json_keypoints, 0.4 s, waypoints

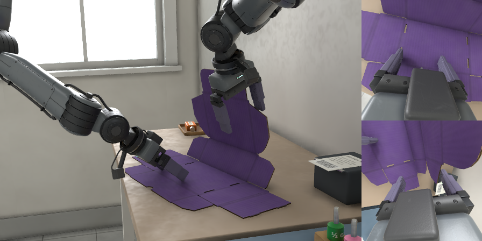R 360 -205 976, 39 6 -92, 91 -17 38, 94. L 296 -20 821, 74 -13 -66, -17 -98 0, 94. Base. Camera -390 -854 1182, 64 74 -21, 75 -66 -3
{"right": {"points": [312.6, -211.9, 1086.4, 307.7, -195.7, 954.6, 411.4, -214.7, 997.6]}, "left": {"points": [207.6, -4.0, 900.3, 286.4, -75.8, 821.0, 306.1, 36.5, 820.9]}, "base": [0.0, 0.0, 0.000]}

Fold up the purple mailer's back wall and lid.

{"right": {"points": [274.8, -201.1, 1075.3, 285.2, -187.2, 943.7, 383.0, -205.3, 998.6]}, "left": {"points": [204.1, 0.2, 890.5, 281.1, -71.3, 809.2, 300.6, 41.0, 808.8]}, "base": [-0.1, 0.1, -0.001]}
